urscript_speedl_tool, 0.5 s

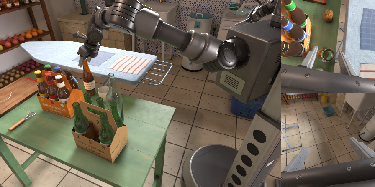R 667 375 1323, -56 57 60, 58 -25 78, 110. L -307 465 920, -45 86 24, 47 0 88, 54. Base. Camera 1460, -1 59 80, 100 2 0

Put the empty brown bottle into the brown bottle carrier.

speedl(in_tool([0.000, 0.000, 0.000, 0.00, 0.00, 0.00]), a=5) # right
rq_move(0) # right
speedl(in_tool([0.000, 0.000, 0.000, 0.00, 0.00, 0.00]), a=5) # left
rq_move(222) # left
set_base([0.000, 0.000, 0.000])
